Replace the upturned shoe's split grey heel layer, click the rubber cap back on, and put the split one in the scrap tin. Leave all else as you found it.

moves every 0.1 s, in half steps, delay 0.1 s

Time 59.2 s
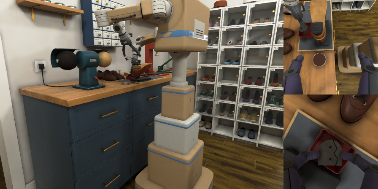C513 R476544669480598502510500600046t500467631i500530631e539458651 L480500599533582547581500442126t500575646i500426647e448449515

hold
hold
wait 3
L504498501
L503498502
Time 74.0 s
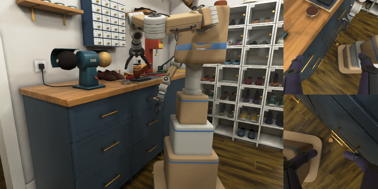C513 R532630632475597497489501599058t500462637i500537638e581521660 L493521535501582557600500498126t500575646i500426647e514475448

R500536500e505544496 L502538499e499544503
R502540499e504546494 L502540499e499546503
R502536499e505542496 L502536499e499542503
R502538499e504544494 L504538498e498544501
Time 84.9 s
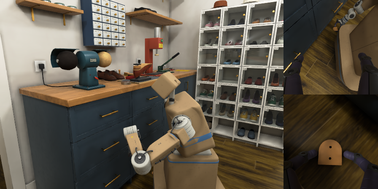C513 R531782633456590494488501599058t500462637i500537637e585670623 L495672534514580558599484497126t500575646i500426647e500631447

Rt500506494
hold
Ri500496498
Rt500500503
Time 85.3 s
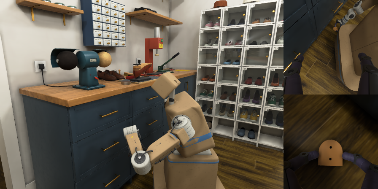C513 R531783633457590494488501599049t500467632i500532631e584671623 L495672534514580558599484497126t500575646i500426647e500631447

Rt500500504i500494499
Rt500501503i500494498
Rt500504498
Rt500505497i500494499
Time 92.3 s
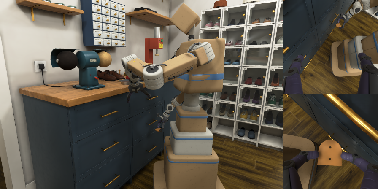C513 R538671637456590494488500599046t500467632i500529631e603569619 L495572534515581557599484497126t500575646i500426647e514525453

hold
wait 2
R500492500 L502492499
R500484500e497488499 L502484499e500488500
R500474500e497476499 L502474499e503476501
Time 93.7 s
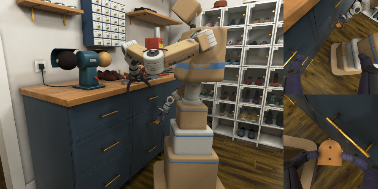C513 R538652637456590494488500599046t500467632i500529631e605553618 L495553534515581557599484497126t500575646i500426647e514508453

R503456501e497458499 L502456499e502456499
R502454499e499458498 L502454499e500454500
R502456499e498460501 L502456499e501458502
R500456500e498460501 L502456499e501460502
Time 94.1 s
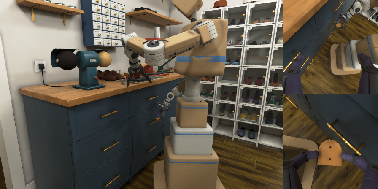C513 R538642637456590494488500599046t500467632i500529631e604542617 L495543534515581557599484497126t500575646i500426647e514496453

R500458500e498460501 L502456499e502458499
R502460499e496460500 L502458499e502460499
R502458499e497460499 L502458499e501460502
R500456500e499460498 L503456501e501458502
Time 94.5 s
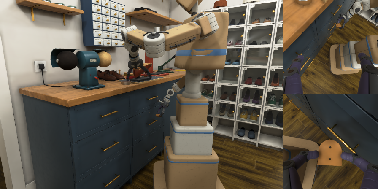C513 R538634637456590494488500599046t500467632i500529631e604535617 L495535534515580557599484497126t500575646i500426647e514490453

R502456499e499460498 L503456501e500458500
R502458499e498460501 L502458499e500460500
R502456499e500458500 L502456499e500458500
R503456501e497460499 L504456500e500460500
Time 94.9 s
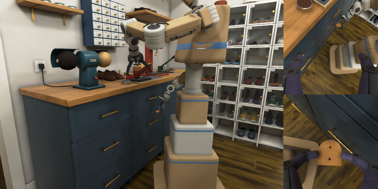C513 R538625637456590494488500599046t500467632i500529631e604526617 L495526534515581557599484497126t500575646i500426647e515481454

R502454499e497458499 L503456501e500458500
R500458500e496460500 L502458499e500458500
R500458500e496460500 L502456499e500458500
R502464499e494462502 L502464499e502462499
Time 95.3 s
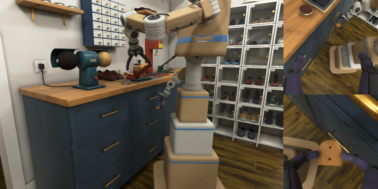C513 R538616637456590494488500599046t500467632i500529631e604517617 L495517534515581557599484497126t500575646i500426647e515472454

R502472499e491466504 L502474499e503470501
R503484501e493480503 L504484498e503482501
hold
R502496499
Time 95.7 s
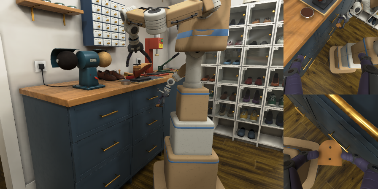C513 R538612637456590494488500599046t500467632i500529631e603510617 L495513534515581557599484497126t500575646i500426647e515465454

hold
hold
hold
B501500496
B504500485
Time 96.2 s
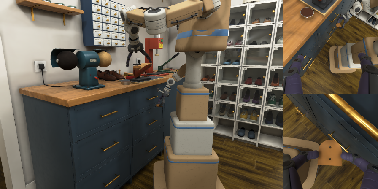C513 R538612637456590494488500599046t500467632i500529631e603510617 L495513534515581557599484497126t500575646i500426647e515465454

B508499471
B511498458
B514498448
B517498437
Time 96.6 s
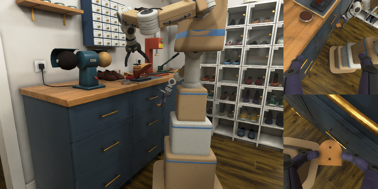C513 R542612641456590498496500600046t500467632i500529631e605510616 L491513542519580556598484490126t500575646i500426647e505465460

L503496501 B518497432
B519496427
B519496425
B519497427
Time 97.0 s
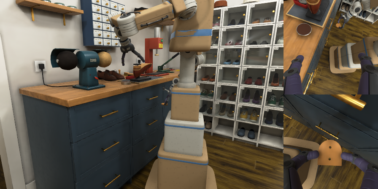C513 R554612650457590507516500599046t500467632i500529631e611510613 L484513563530580551594484470126t500575646i500426647e481465480

B518497431
B517497436
B515498445
B512499457
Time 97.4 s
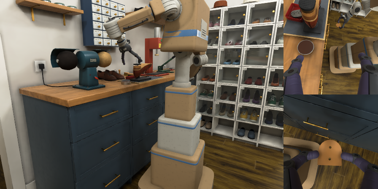C513 R569612656459590516536500593046t500467632i500529631e616510608 L481513586540581543586484451126t500575646i500426647e461465505

B508499470
B504499483
hold
hold
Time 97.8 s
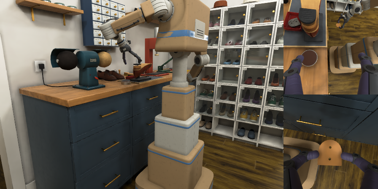C513 R576612658461590520545500589046t500467632i500529631e618510605 L482513597544581539580484443126t500575646i500426647e454465518

hold
Rt500511497i500482491
hold
hold
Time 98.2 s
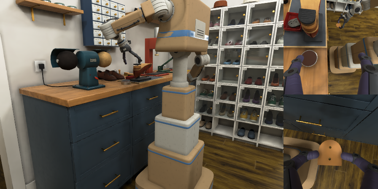C513 R576612658461590520545500589046t500467632i500529631e618510605 L482513597544581539580484443126t500575646i500426647e454465518

hold
R500484500500496500500
R498468503500492500500
R496446507500484500500
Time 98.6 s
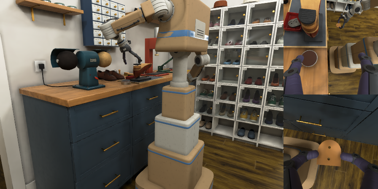C513 R575610658460590519544500590046t500466633i500528629e619510605 L482513597544581539580484443126t500575646i500426647e454465518

R493426510500478500500t500513495i500484493
R493410510497474501500
R493396514497470501500
R493392514498468499500
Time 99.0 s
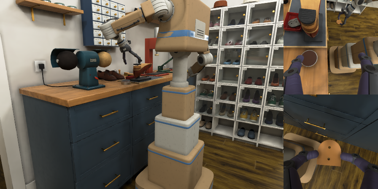C513 R574596660458590513530501595046t500466633i500528629e624508604 L482513597544581539580484443126t500575646i500426647e454465518

R493392514498466499500
R492394516499466502500e545486602
R492394516497466501500e563468632
R491394513496466499500e566444653
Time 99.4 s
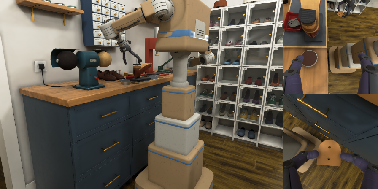C513 R572572663457590503507500600046t500466633i500528629e632507617 L482513597544581539580484443126t500575646i500426647e454465518

R488392514496466499500e557418666
R484400516496464499500i500485494e530406660
R476404522496462499500e500402651
R463422530494462501500e470412631
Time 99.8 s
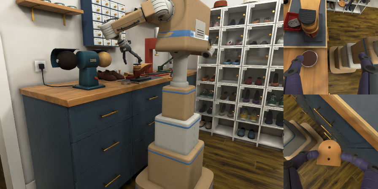C513 R569551666459591491481501598046t500466633i500528629e643491650 L482512597544581539580484443126t500575646i500426647e454465518

R454438539496462499500e449418615
R447456546496464499500e429434595
R440470554497466501500e414454575
R436484556497466501500e401466561
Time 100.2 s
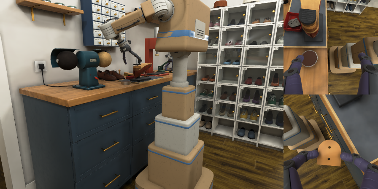C513 R558538676465591477453504588046t500466633i500528629e629472677 L482512597544581539580484443126t500575646i500426647e454465518

R433494556498466499500e389464554
R431508553500466500500e380468540
R431524553500466500500e362476523
R442534540500472500500e366480509
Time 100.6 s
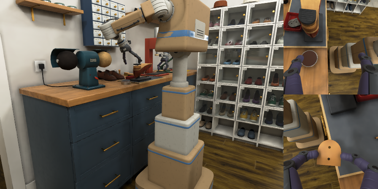C513 R545538686472590468434506575046t500466633i500528629e611467685 L482513597544581539580484443126t500575646i500426647e454465518

R456536526503480499500e386482498
R465538520503482499500e377482483
R474540509501486498500e365488465
R477530516506492499500e380496456
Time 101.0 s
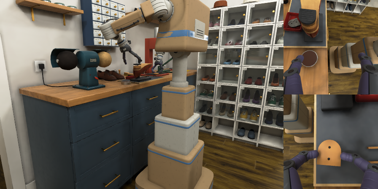C513 R535547694478590461422507562046t500466633i500528629e584463685 L482513597544581539580484443126t500575646i500426647e454465518

R481522521507494500500e430500468
R493518510503496499500t500513494i500485495e473506482
R506518494e489512488
R509512494500500500500
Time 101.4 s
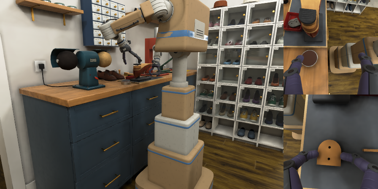C513 R530553697480590462418506557046t500466633i500528629e568463679 L482513597544581539580484443126t500575646i500426647e454465518

hold
hold
hold
hold
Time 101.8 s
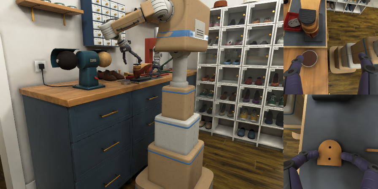C513 R531555697481590462418506557046t500466633i500529630e567464678 L482513597544581539580484443126t500575646i500426647e454465518

Rt500510496i500487495
R504496493t500504499i500495499
R504494493t500499501i500501500
Rt500496504i500503500
R503492492t500495507i500505503
R503490492
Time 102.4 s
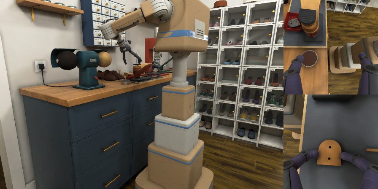C513 R531555697481590462418506557047t500465634i500529630e568464678 L482513597544581539580484443126t500575646i500426647e454465518

R504486493t500501500i500505506
R504480493t500502497
R504472493
R503466492i500501501e513480513
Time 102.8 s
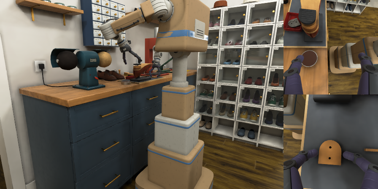C513 R531553697480590462418506557055t500463637i500536636e569462679 L482513597544581539580484443126t500575646i500426647e454465518

R503470492t500499500e516480516
R504476493e514484512
R504484493
hold
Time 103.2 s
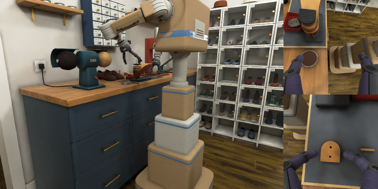C513 R531547697480590462418506557057t500463636i500536637e573458683 L482513597544581539580484443126t500575646i500426647e454465518

hold
hold
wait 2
Rt500495504i500505504
Rt500483509i500517509
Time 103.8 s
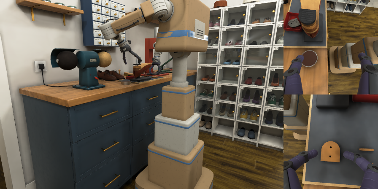C513 R531547697481590462418507557059t500462637i500537637e573458683 L482513597544581539580484443126t500575646i500426647e454465518

Rt500471510i500529510
Rt500470506i500528507
hold
Rt500490499i500511499
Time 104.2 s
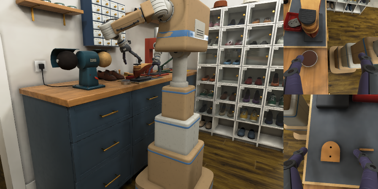C513 R531547697481590462418507557119t500431647i500567647e573458683 L482513597544581539580484443126t500575646i500426647e454465518

Ri500505499
hold
hold
R503482492t500506500i500494500 L504496508t500494500i500506500
